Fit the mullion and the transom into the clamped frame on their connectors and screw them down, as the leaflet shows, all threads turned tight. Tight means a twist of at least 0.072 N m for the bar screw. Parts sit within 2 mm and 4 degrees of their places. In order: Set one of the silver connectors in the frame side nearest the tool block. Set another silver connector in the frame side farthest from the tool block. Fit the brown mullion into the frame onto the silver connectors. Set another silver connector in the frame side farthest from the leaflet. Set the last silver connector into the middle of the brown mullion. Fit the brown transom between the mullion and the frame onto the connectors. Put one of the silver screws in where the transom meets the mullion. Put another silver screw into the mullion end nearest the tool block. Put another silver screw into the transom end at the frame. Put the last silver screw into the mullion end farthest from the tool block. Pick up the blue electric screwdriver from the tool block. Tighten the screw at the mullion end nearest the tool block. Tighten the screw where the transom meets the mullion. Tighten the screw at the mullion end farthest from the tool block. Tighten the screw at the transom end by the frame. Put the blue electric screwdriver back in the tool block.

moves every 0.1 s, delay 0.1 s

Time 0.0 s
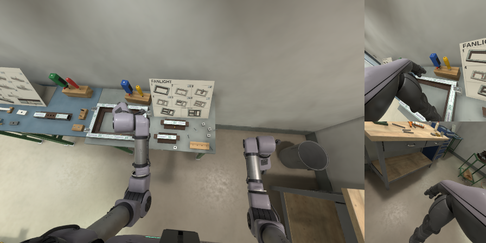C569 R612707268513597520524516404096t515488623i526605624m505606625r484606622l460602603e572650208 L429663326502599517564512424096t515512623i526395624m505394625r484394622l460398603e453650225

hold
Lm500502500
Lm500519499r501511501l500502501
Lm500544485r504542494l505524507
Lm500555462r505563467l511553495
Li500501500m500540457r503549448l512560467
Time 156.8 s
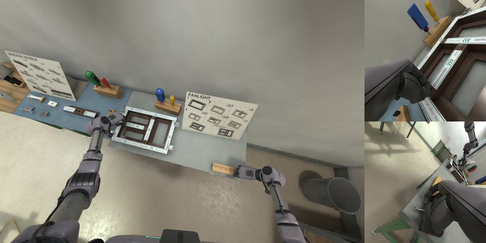C568 R592733252501599512401500511007t515530608i522562609m505543574r489540566l473538559e593638185 L396716336495599510443505418000t515460624i521448625m505447625r488459561l473461555e406638242

hold
R500502500500499500500
R500504500
R499504500
R500504500i500501501
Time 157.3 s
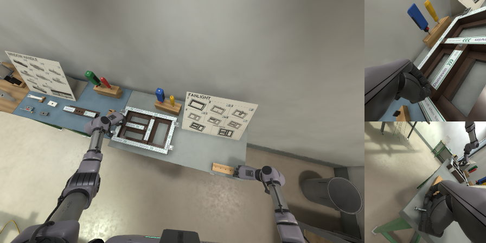C568 R592733252501599512401500510007t515530608i522562609m505543574r489540566l473538559e593638186 L396716336495599510443505418000t515460624i521448625m505447625r488459561l473461555e406638242

hold
hold
hold
Rt500501500i500498500
Rt500505500i499495500
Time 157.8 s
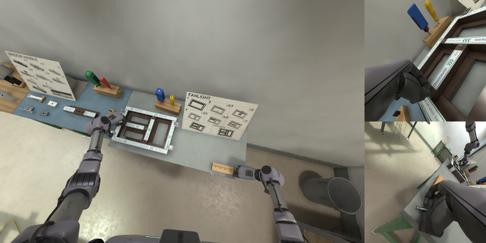C568 R593734252501599512401500510008t515530608i522562610m505543574r489540566l473538559e592639187 L396716336495599510443505418000t515460624i521448625m505447625r488459561l473461555e406638242

hold
Ri499495500
Rt500502500i499495500
Rt500502500i499495500
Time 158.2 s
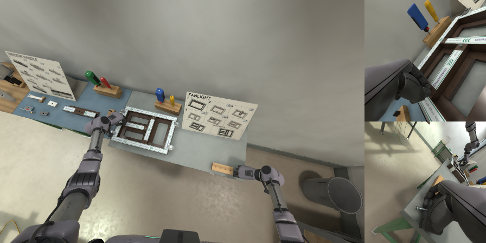C568 R592734252501599512401500510000t515535608i522556610m505543574r489540566l473538559e592639187 L396716336495599510443505418000t515460624i521448625m505447625r488459561l473461555e406638242

Rt500503500i500495500
Rt500504500i500496500
Rt500504500
Rt500499500i500499499
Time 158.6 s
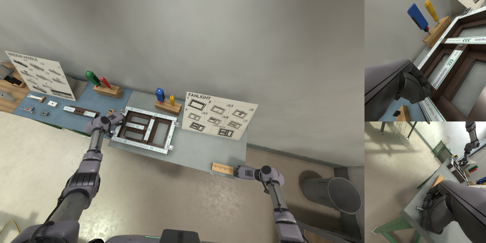C568 R592734252501599512401500510000t515538608i521551610m505543574r489540566l473538559e592639187 L396716336495599510443505418000t515460624i521448625m505447625r488459561l473461555e406638242

R500501500t501502499i500497498m500500499r500500499l500500499
Rt501503498i500495497m500500497r500500497l500500497
hold
R500500500m500500497r500500497l500500497
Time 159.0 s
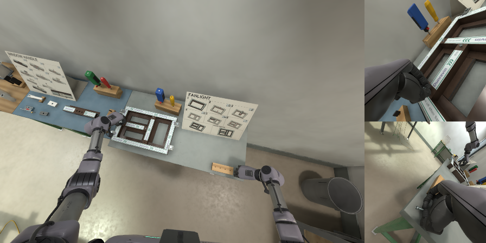C568 R592734252501599512401500510000t515538608i521551610m505543572r489540564l473538557e592639187 L396716336495599510443505418000t515460624i521448625m505447625r488459561l473461555e406638242

R500497500m500500497r500500497l500500498 L500502500t500501500i500498500m500498500r500500501l500500501
R500492500m500500497l500500498 L500504500t500506500i501492500m500493500r500501503l500501503
R500475500m500500497r500500497l500501498 L500505500t500509501i501489500m500490501r500501505l500501504
R499459501 L500504500t500508501
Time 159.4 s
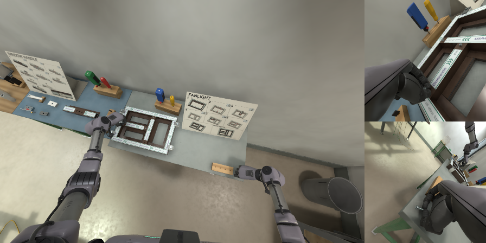C568 R592732252501599512401500510000t515538608i521551610m505543568r489540561l473538555e593638186 L396717336495599510443505418005t515463624i521443625m505443625r489460563l473462557e407638243

R494453505498502502500m500500497r500501498l500501498
R485457512496505505500
R471471524493512509500 Lt500501500
R460486534489517512500m500501499r500501499l500501499
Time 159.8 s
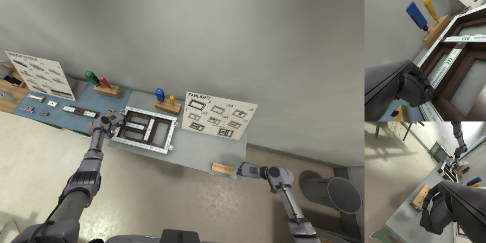C568 R588713255498600508401497516000t515538608i521551610m505543565r488541559l473539552e602630179 L396718336495599510443505418017t515469625i522437625m505437626r489460566l473462560e407638244

R453493540487520514500
R453495541487520515500 L500498501
R453495540489520516500 L501489500
R453495539491520516500 L501478499
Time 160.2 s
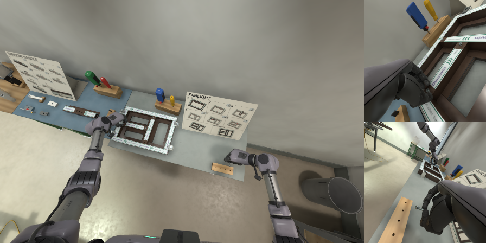C568 R567710272477597493413482546000t515538608i521551610m505544564r488542558l472540552e589641190 L396717336495599510443505418018t515469624i522437625m505437626r489460566l473462560e407638243

R452496538492520517500 L506470497501500499500
R453497537493520518500 L516470495503501498500
R453497538494520519500 L534478490509504496500
R453497537495520518500 L550487484514507494500
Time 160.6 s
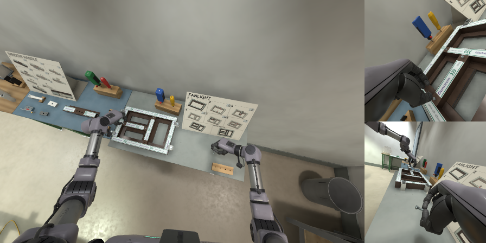C568 R545708289450586493437469572000t515538608i521551610m505544564r488542558l472540552e575647201 L401705335497599514443509419018t515469624i522437625m505437626r489460566l473462560e403639235

R454497536497521518500 L559494480516508493500
R454497535500520518500 L560496481516508493500
R452497536502521519500 L562496481517508492500
R453498534502520519500 L560496482516507492500
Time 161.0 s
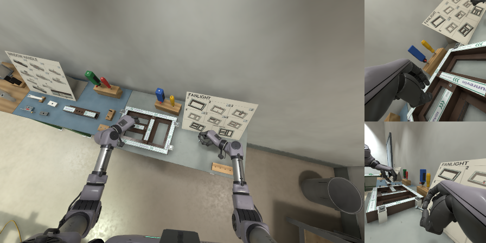C568 R524705306427568508472459587000t515538608i521551610m505544564r488542558l472540552e560650208 L427702327509593536436533431018t515469624i522437625m505437626r489460566l473462560e409644218

R460499528501518516500 L559496482515507491500
R470499523501514511500 L560496483515508491500
R484500512501508506500 L559497483515508491500
L559497483515508490500
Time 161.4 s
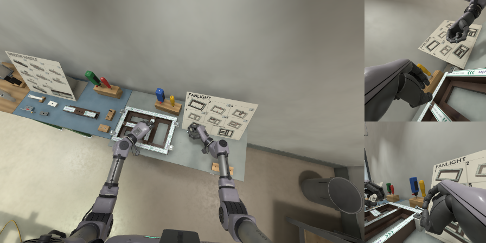C568 R507704318418551527502455589000t515538608i521551610m505544564r488542558l472540552e548650215 L453699320524580554434555448018t515469624i522437625m505437626r489460566l473462560e420648207

L558497483514507490500
L558497483514508489500
L558497483514508489500
L555496485513507490500
